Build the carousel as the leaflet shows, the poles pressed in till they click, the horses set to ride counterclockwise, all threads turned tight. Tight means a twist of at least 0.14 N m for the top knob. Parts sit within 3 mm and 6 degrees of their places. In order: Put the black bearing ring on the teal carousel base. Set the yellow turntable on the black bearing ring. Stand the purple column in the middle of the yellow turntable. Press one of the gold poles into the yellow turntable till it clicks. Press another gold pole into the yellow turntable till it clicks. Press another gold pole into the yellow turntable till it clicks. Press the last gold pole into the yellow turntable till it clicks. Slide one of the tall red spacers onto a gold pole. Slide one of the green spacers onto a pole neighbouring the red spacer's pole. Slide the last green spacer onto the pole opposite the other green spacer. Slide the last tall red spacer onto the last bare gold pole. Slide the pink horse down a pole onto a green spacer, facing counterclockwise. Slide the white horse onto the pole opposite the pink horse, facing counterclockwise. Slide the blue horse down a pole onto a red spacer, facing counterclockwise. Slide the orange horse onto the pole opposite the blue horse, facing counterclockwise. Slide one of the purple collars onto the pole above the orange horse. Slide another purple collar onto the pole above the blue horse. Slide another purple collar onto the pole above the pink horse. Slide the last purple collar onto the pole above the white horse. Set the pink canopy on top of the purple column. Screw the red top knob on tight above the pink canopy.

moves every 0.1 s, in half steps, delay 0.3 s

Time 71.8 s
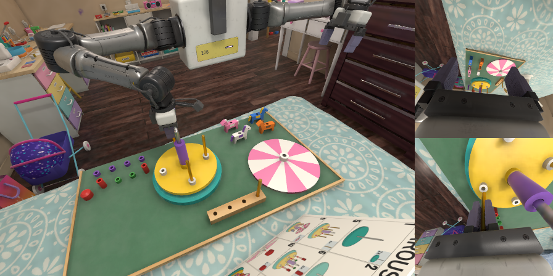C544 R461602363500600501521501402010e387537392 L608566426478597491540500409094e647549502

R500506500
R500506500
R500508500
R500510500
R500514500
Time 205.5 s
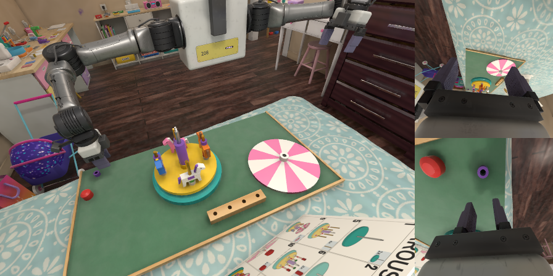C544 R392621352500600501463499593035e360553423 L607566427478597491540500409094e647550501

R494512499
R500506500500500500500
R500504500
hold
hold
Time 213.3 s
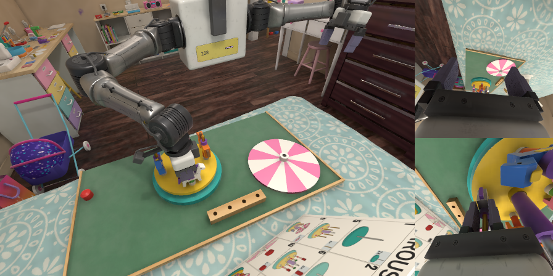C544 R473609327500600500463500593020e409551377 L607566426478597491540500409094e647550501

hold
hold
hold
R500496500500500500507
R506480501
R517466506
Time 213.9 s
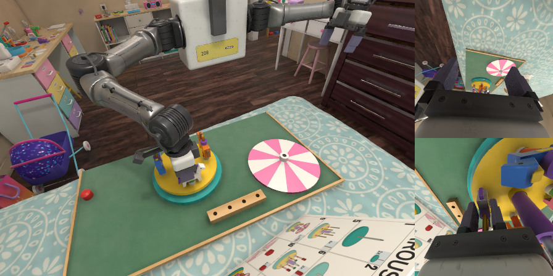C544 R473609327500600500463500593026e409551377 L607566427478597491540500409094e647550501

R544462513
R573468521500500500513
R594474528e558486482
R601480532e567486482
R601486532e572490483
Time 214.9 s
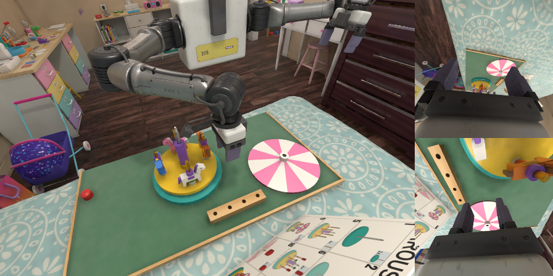C544 R510598339500600500463500593046e435545371 L607566427478597491540500409094e647550501

R601522532e594512505
R597530531e590514511
R593542530e591522515
R590550529e588528520
R577550524
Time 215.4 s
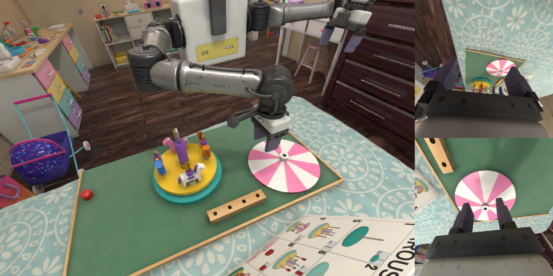C544 R537602347500600500463500593046e460548372 L607566426478597491540500409094e647550501

R560548517
R536540511
R519528507
R506518501
R502510499
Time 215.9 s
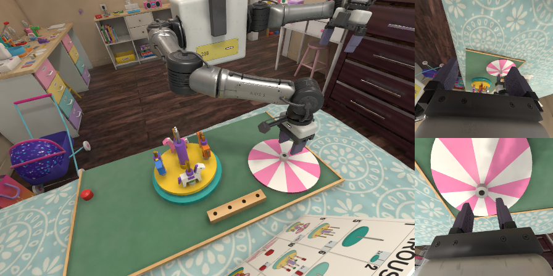C544 R555614353500600501463499593046e477555377 L608566427478597491540500409094e647551501

hold
R500502500
hold
hold
hold
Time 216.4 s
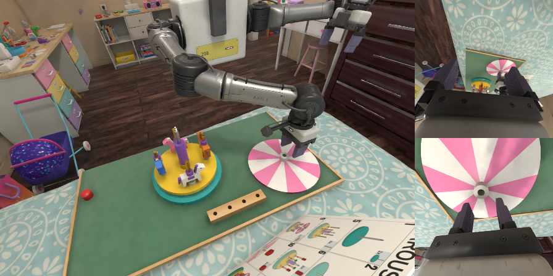C544 R557617353500600500463500593046e480558378 L607566427478597491540500409094e647551501

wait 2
R489508495
R476516490
R472524489
R476528490500502500489
R487524495
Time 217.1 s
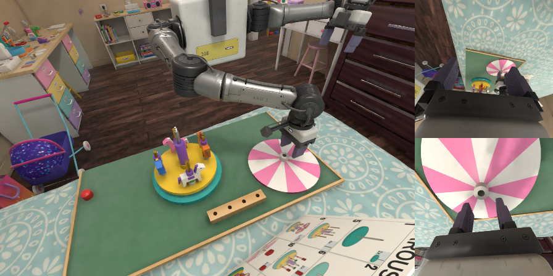C544 R556618353500600500463500593046e479558378 L608566427478597491540500409094e647551501

R496516499
hold
hold
R500500498500500500480
hold
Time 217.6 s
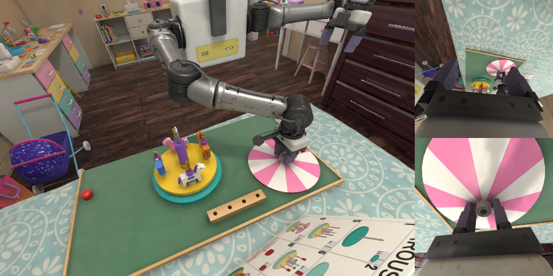C544 R551624351500600500464500593035e475562376 L608566427478597491540500409094e647551501

hold
hold
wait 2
R498480500
R496456501e487470495
R484428498e478452488
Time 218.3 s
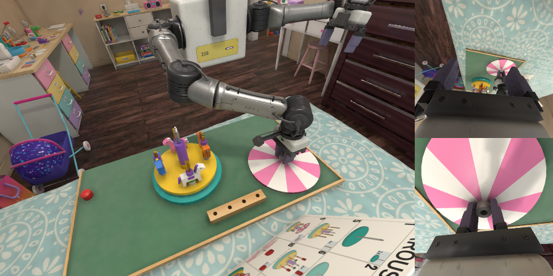C544 R551624351500600500464500593028e475562377 L607566427478597491540500409094e647551501

R472408495e462442486
R462398494
R460396496
R461396498
R461396498e460444496
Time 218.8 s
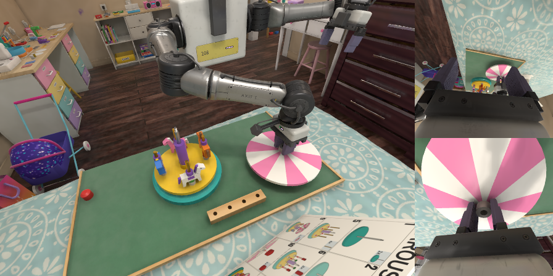C544 R547608351500600500464500593028e468550374 L608566427478597490540500409094e647550501

R457400497e457442499
R450404495e452448500
R437416494e444458500
R429430496e434466502
R420448496e427476502
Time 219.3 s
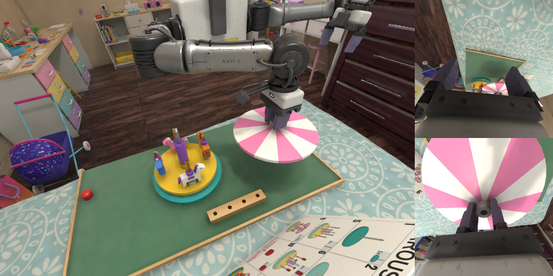C544 R536581350500600500464500593028e455535372 L608566427478597491540500409094e647550501

R413462494e423486503
R403480492e412496506
R397492492e404502511
R392498493e401508516
R392498493502498500500e406506521
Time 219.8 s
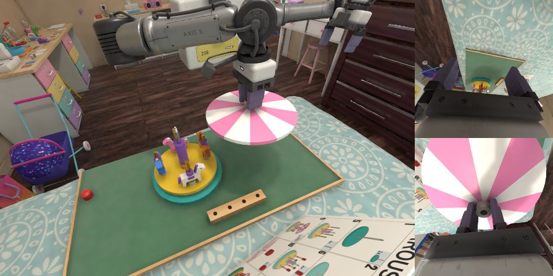C544 R517566349500600500464500593028e439530373 L608566427478597490540500409094e647550501

R392498493
R392498493
R403500494
R419502494
R447506497
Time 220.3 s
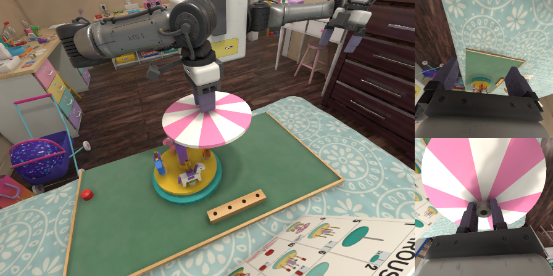C544 R485565347501600501463500593028e409533380 L607566427478597490540500409094e647550501

R469512498
R486512498
R496508499
R500504498
hold
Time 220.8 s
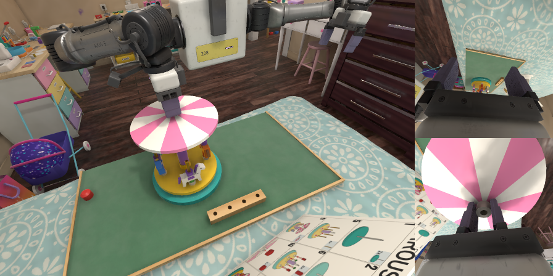C544 R469567346500600501463499593028e398536384 L607566427478597491540500409094e647550501

hold
hold
R500502500498500500500
R500506500
R498508500
R498508500
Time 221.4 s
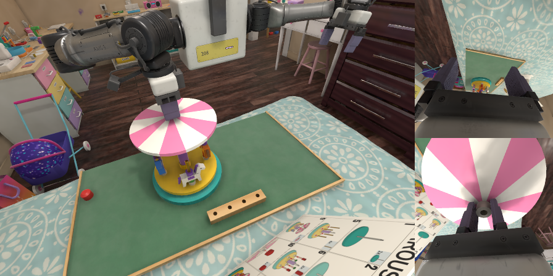C544 R469568346500600501463499593028e398536384 L607566427478597491540500409094e647550501

R500506500
R500504500
R500506500e502492500
R500510500e500498500
R500512500e498506500
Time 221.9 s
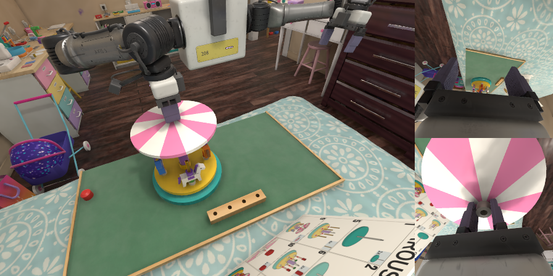C544 R469571346501600500463500593028e397537384 L607566427478597491540500409094e647550501

R500516500e498508500
R500526500e498510500
R500538500e498512500
R500544500500502500500
R500544500
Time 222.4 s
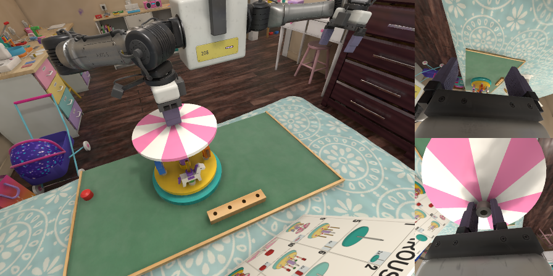C544 R469574346501600500463500593028e397538384 L607566427478597491540500409094e647550501

R500534500
R500522500
R499510498
R499506498
hold
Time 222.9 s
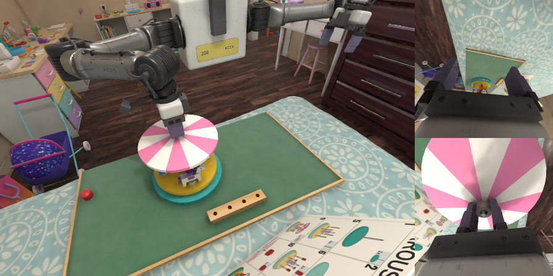C544 R469585346500600500464500593028e396542384 L608566427478597491540500409094e647550501

R500500500
hold
hold
R500502500500500500510
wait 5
R498490500500500500506
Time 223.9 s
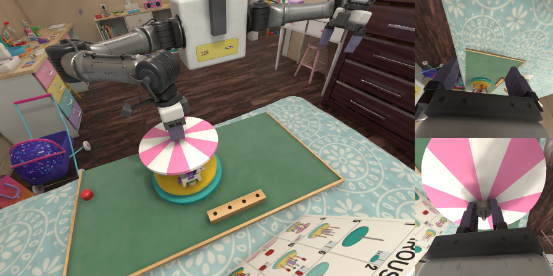C544 R469586346500600500464500593030e396543384 L607566426478597491540500409094e647550501

R492474498
R472470495
R447482489
R422492484500500502503
R406498480
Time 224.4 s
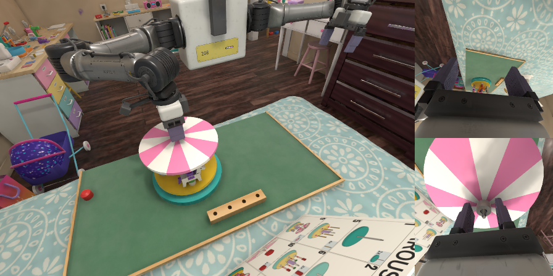C544 R467583346500600500464500593044e395542385 L608566427478597491540500409094e647550501

R398500478e446504542
R396500478e450500543
R396500478
R398502478500500500500
R402510479
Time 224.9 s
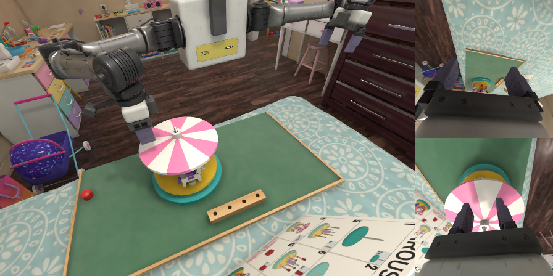C544 R447581341500600500464500593047e384543393 L607566427478597490540500409094e647550501

R408520481
R416534483
R422548482
R430562484
R437576488
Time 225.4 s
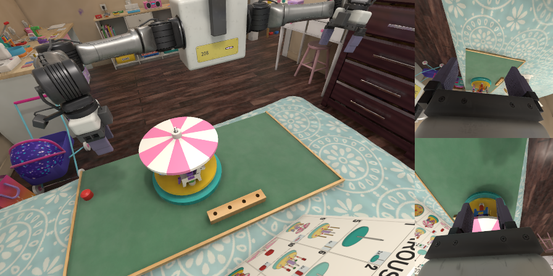C544 R417584335500600500464500593047e373546404 L607566427478597490540500409094e647550501

R443586489
R447592489e495514505
R455586491e500510500
R465576493
R475560494
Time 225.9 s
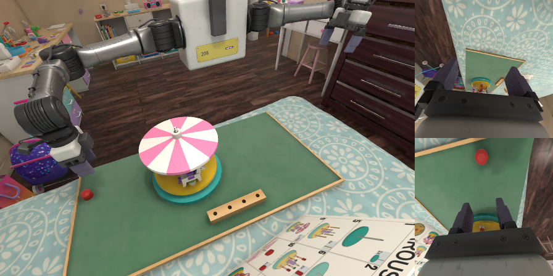C544 R401602332500600500464500593047e370551407 L607566427478597491540500409094e647550501

R485540496
R494524499
R498512500
R500506500
hold
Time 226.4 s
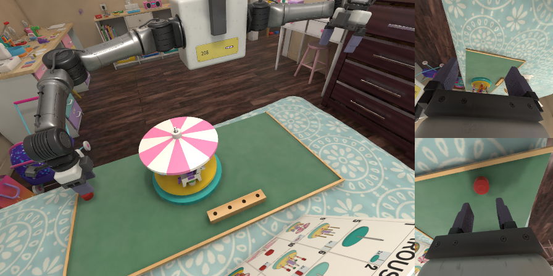C544 R392621330500600500464500593047e371554406 L607566427478597491540500409094e647550501

R500502500
hold
hold
hold
hold
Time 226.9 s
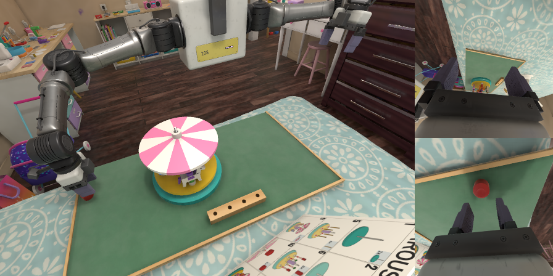C544 R392622330500600500464500593047e371554406 L607566427478597491540500409094e647550501

hold
R487510493
R474520487
R472530489500498500500
R477536492500498500494
R489530495
R498520500
hold
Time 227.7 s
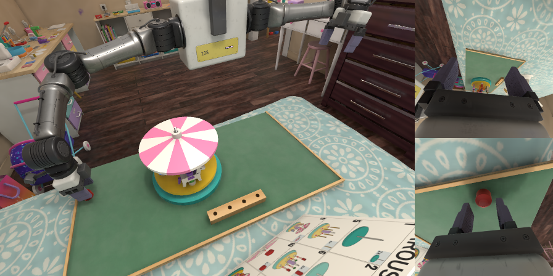C544 R387626328500600500463500593047e372556404 L607566426478597491540500409094e647550501

hold
hold
R498500500500500500479
R500502500
hold
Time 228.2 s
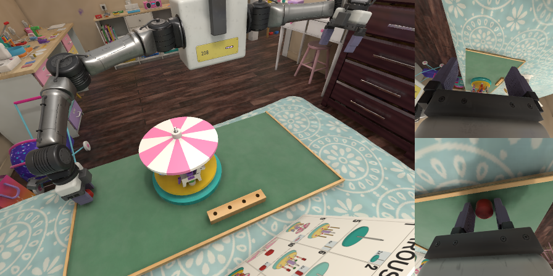C544 R386631327500600500463500593041e373557403 L607566427478597491540500409094e647550501

hold
hold
hold
R502482500
R506458501
R515430504500492500500
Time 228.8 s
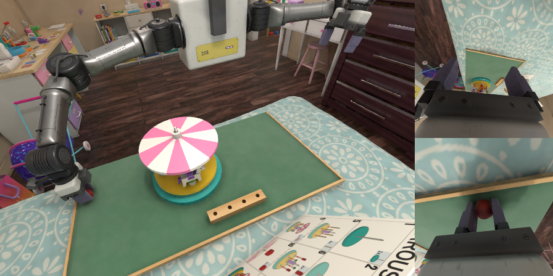C544 R386631327500600500463500593031e373557403 L607566426478597491540500409094e647550501

R527410507500482500500
R533400507500474500500
R537398507502470500500
R537398507502470500500
R537400507502470500500
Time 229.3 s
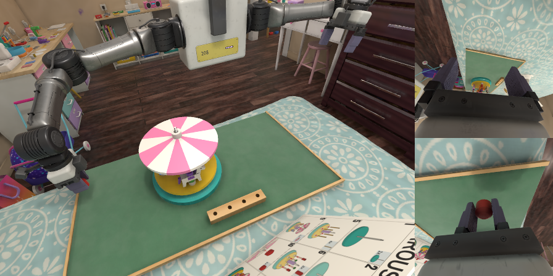C544 R390614329500600499455501589031e371554406 L607566427478597491540500409094e647550501

R541404510500470498500e505472495
R546410512500470498500e508470492
R556420516502470500500
R565432519502472500500
R577448522500472500500
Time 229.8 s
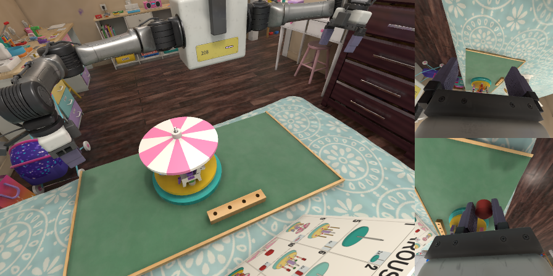C544 R402585331500600500429501571031e371546406 L607566427478597490540500409094e647550501

R584464526500472500500
R593478530500472500500
R599492534500470500500
R601498534502470499500e530488471
R603500535502470499500e535486468
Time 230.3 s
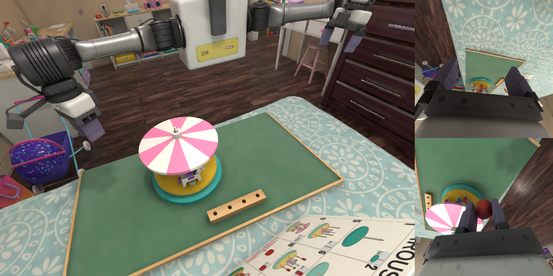C544 R424572338499600500413500549031e375543401 L607566427478597491540500409094e647550501

R603500533500470500500e540488465
R601502534500470500500e544486464
R591502532500476498500
R576502526500486498500
R551508519500492500500
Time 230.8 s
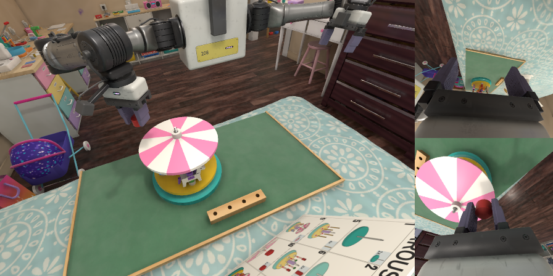C544 R451572347499600500403499522031e385539392 L607566426478597491540500409094e647550501

R526512511
R511512505
R504508501
hold
R500502498
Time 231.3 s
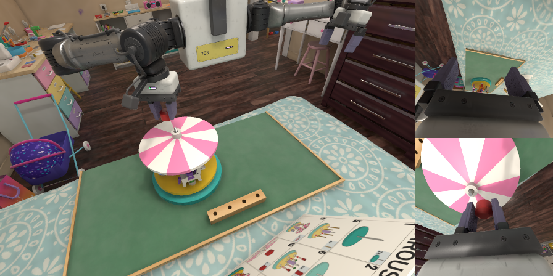C544 R464574352499600500401499515031e392539388 L607566427478597491540500409094e647550501

hold
hold
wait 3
R506502493
R512504485500500498500
R518504480
